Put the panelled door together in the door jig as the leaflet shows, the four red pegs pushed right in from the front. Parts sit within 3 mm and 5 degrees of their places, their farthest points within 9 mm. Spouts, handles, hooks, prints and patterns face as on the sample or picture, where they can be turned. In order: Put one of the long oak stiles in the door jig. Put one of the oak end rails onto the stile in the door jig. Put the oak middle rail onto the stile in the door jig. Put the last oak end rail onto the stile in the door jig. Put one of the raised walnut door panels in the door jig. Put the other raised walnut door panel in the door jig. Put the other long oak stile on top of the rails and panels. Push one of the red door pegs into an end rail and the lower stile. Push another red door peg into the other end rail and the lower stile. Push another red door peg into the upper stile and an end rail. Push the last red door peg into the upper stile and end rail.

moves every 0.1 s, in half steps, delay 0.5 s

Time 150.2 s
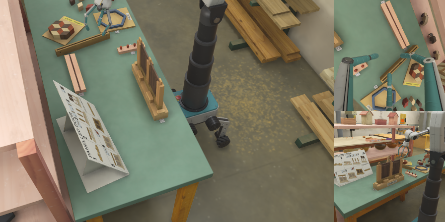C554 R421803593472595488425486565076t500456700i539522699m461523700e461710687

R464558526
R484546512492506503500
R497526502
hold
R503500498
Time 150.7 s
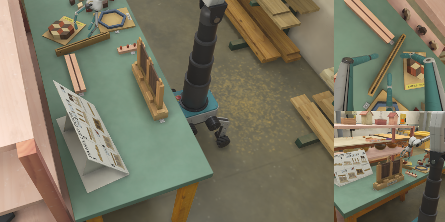C554 R402818607461589477443497582076t500456700i539522699m461523700e470717698

hold
hold
hold
R503504498t500503499i498499500m502498499
R503512498i497498500m503497499
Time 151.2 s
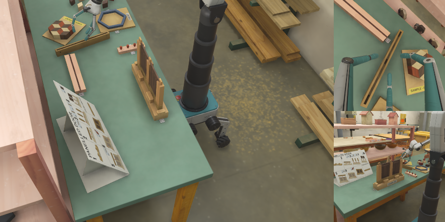C554 R398826610458587474447500585076t500456700i539522699m461523700e471721698

R503524498t500508499i490494499m510494498
R503532495t500500501i499500500m501500500
R505536496t500506499i493496499m507496499
R505536496t500498501i503502501m497502501
R503532498t500499500
R502530499
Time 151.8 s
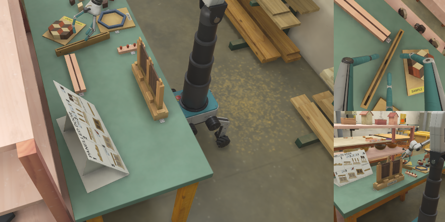C554 R399828609458587474447500585071t500458699i536521699m464521699e471722697

R502526499
R502524499
R503518498
R502510499
hold
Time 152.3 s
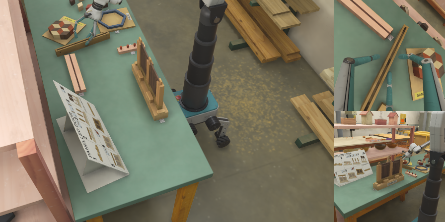C554 R399836609458587474447500585066t500460700i534520700m466520699e471727695

R503500500
hold
Rm499500500
hold
hold
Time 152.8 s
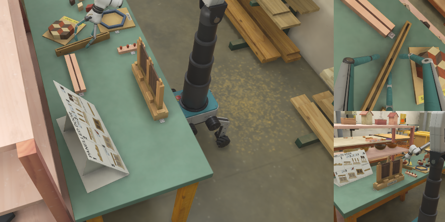C554 R399840609458587474447500585067t500460699i535520700m465520699e472730693

Rt500504501i493496500m499500500
Rt500503502m505496501
Rt500503502i493496500
Rt500505501i493496500
Rt500507500i493496500m502499500
Rt500507500
Rt500507500i496497499
Rt500507500
Rt500507500i499499500
